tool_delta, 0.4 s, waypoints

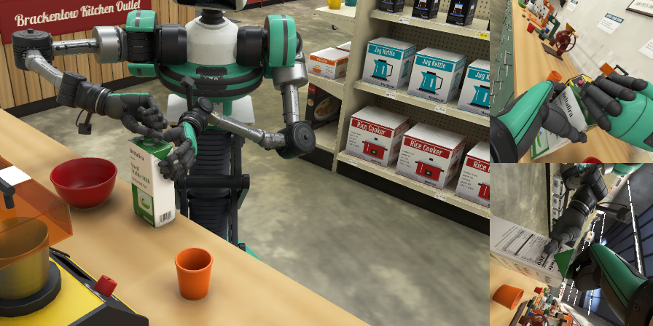R -164 464 944, 59 33 -73, 78 -3 62, 0, tips 9 54 116, 18 44 120, 7 44 70, -10 40 61, -21 39 56. L -177 514 958, -75 21 -62, -64 0 77, 84, tips 15 5 125, 22 -93 126, 5 -94 125, -12 -93 122, -27 -94 108. Camera 670, 2 48 88, 100 -5 0

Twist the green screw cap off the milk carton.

R502495499501500500501t510519490i505478486m500500497r500500497l500500498 L495497500500499499485t497455499i499523500m500517498r500507500l500504501
